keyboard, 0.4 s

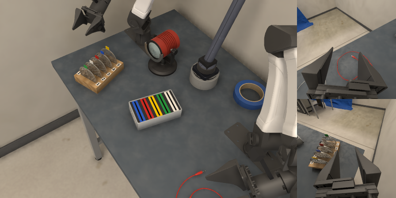R -235 615 770, -42 41 -81, -91 -18 38, 49. L 155 619 208, -89 41 -18, -3 35 94, 75. Camera 1563, 1 80 60, 100 -1 0

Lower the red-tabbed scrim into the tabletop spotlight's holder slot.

R> d5 r18 s22 i8 q21 j27 x27
